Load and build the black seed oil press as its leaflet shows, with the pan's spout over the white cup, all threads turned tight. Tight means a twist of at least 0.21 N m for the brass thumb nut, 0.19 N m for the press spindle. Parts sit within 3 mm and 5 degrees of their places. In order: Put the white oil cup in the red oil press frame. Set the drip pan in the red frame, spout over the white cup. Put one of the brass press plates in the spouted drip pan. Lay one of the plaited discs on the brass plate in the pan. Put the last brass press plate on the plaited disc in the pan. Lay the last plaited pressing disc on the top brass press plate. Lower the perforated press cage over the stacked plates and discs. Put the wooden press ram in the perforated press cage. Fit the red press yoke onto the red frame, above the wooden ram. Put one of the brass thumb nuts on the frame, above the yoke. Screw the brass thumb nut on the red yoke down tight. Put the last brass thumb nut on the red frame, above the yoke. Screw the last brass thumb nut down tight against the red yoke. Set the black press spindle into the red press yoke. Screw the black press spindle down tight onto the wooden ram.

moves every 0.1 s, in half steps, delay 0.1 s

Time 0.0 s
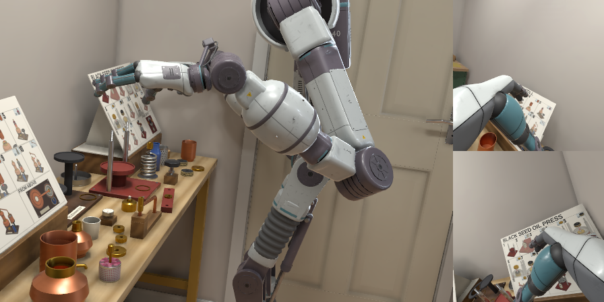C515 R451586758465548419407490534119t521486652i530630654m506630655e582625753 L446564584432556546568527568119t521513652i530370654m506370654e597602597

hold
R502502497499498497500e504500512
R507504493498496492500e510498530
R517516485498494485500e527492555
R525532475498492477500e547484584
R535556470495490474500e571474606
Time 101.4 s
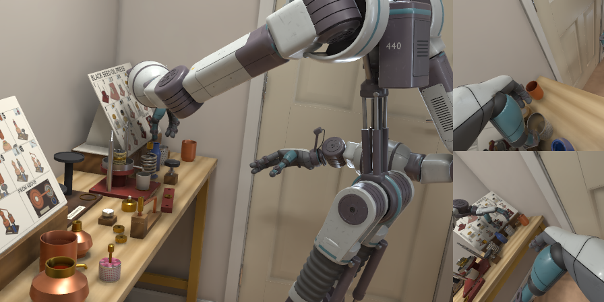C515 R547643722419541459461516591119t521486652i530630654m506630654e693604654 L453634768500600500444500417068t521486653i534398655m509398654e475570645

L498516499
L498506499500500500500
hold
L500500500
hold
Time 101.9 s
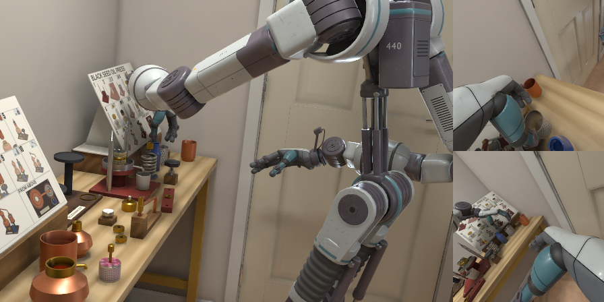C515 R547643722419541459461516591119t521486652i530630654m506630654e693604654 L453637768500600500444500417068t521486653i534398655m509398654e477571647

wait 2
L499508497
L500516493
L501528494
L499534497
L500532500
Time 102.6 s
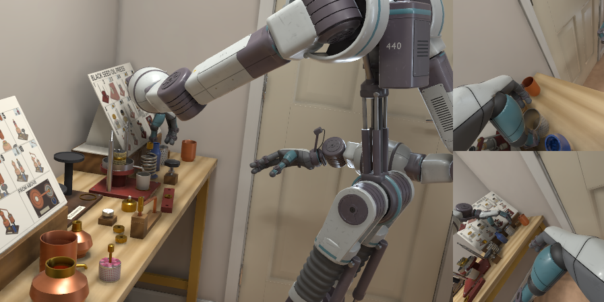C515 R547643722419541458461516591119t521486652i530630654m506630654e693604654 L453641767500600500444500417068t521486653i534398655m509398654e478572646

L500522500
L502510501
L500504500
hold
Lt500498500i500502500m500502500
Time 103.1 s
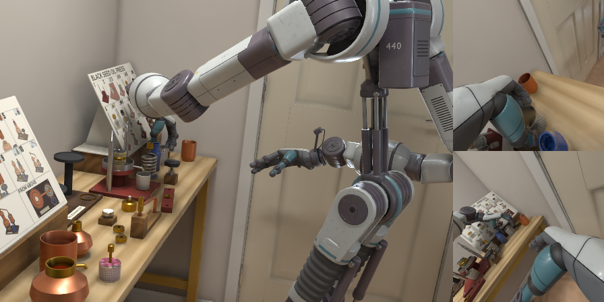C515 R547643722419541459461516591119t521486652i530630654m506630654e693604654 L453646767500600500444500417068t521486653i534398655m509398654e479573648

Lt500495500i500505500m500505500
hold
Lt500495500i500505500m500505500
Lt500496500i500505500m500505500
Lt500496500i500505500m500505500
Lt500501500i500505500m500505500
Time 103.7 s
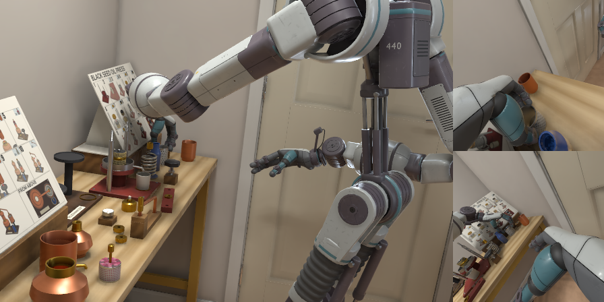C515 R547643722419541458461516591119t521486652i530630654m506630654e693604654 L453646767500600500444500417056t522481653i533405655m509405654e479573648

Li500506500m500499500
Li500506500m500499500
Li500502500
Lt500493499i500502499m500504499
Lt501487499i500504499m500507499
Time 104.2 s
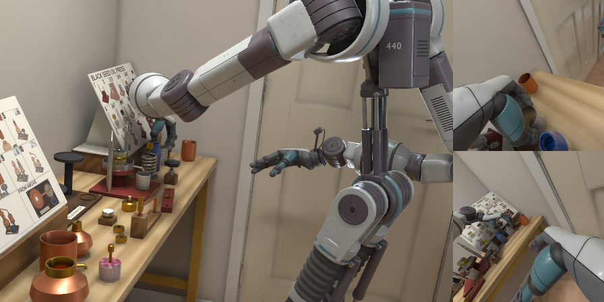C515 R547643722419541458461516591119t521486652i530630654m506630654e693604654 L453646767500600500444500417054t521483653i534411655m509405655e479573648

Lt501484498i499507498m500508498
hold
Lt501485498i499508499m500508499
hold
Lm500508498
L500498500
L500488500
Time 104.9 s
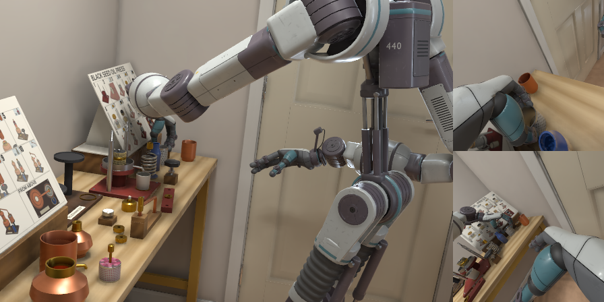C515 R547643722419541458461516591119t521486652i530630654m506630654e693604654 L453646767500600500444500417050t522480653i534411655m509408655e479573648

L500474500
L498450499500494500500
L499428494500486500500e471492460
L494408482500480500500
L490398470500476500500
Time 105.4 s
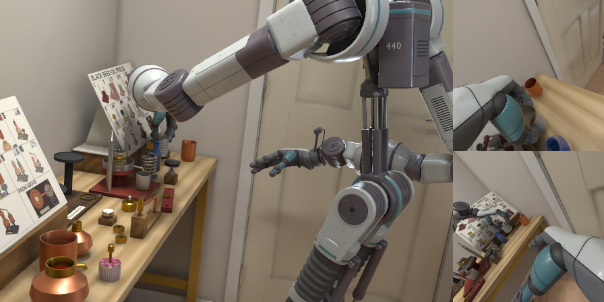C515 R547643722419541458461516591119t521486652i530630654m506630654e693604654 L452634767500600500450499413050t522480653i534411655m509408654e476572643

L488400459501472498500
L484404450501468498500
L477408439501466498500
L475414430500466500500
L473426419498464499500
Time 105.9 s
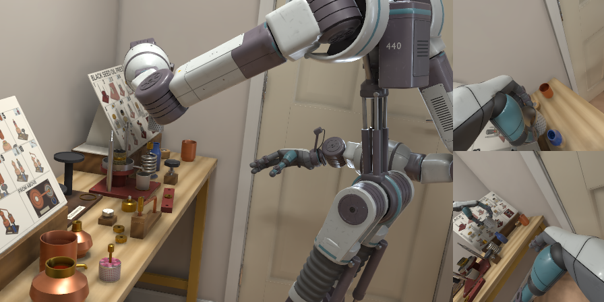C515 R547643722419541458461516591119t521486652i530630654m506630654e693604654 L448608754499600500477500403050t522480653i534411655m509408654e465571623

L471434414499464497500
L469444410499462497500e476490407
L468450407500462500500e480488407
L467460402498464499500e487490407
L466466399498464499500e493490406
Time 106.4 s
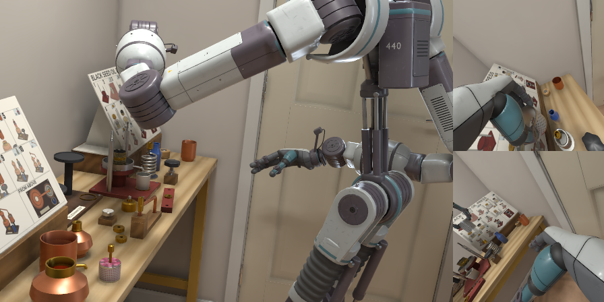C515 R547643722419541458461516591119t521486652i530630654m506630654e693604654 L440592730500600500511501401050t522480653i534411655m509408654e459569599

L466476396498464499500
L466488396498464499500
L466506396498466499500
L468524400500470500500
L473552415500472500500
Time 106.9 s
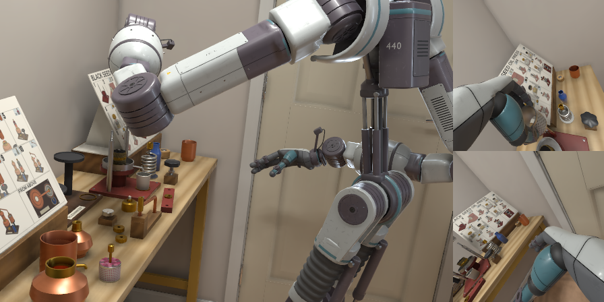C515 R547643722419541458461516591119t521486652i530630654m506630654e693603654 L431589702500600500543500410050t522480653i534412655m509408654e459567573

L479572435498474499500
L488582462497480501500
L494574482499486502500
L500556496
L500534500
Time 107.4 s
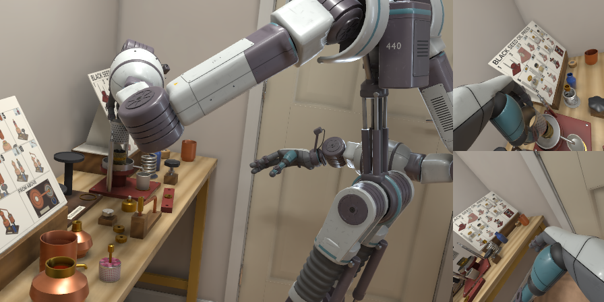C515 R547643722419541458461516591119t521486652i530630654m506630654e693604654 L427608690500600500559500419050t522480653i534412655m509408654e466572558

L500514500
hold
hold
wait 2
L499506502
L498514503
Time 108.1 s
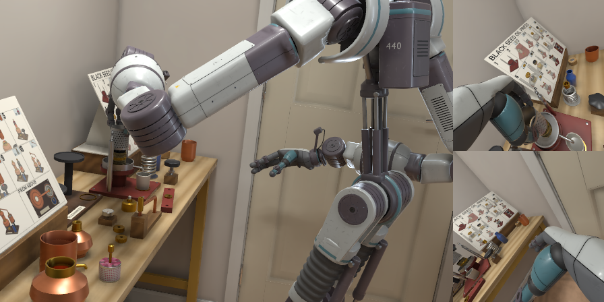C515 R547643722419541458461516591119t521486652i530630654m506630654e693604654 L427611690500600500559500419050t522480653i534412655m509408654e468574557

L501522503
L501528503
L500538500
L500544500
L500540500
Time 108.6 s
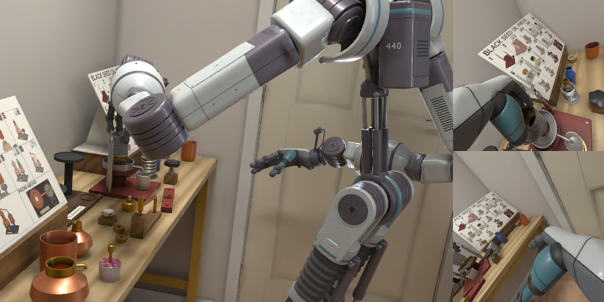C515 R547643722419541458461516591119t521486652i530630654m506630654e693604654 L427618690500600500559500419050t522480653i534412655m509408654e469576558

L500532500
L500522500
L501516498
L501508498
hold
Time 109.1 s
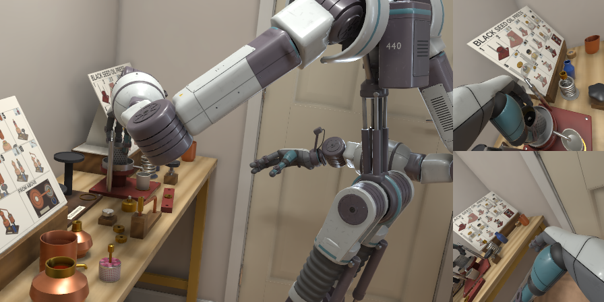C515 R547643722419541458461516591119t521486652i530630654m506630654e693604654 L427626690500600500559500419050t522480653i534412655m509408654e471579558

L500500500
Le496494500
hold
hold
L500502500t501488499i499506499m500505499
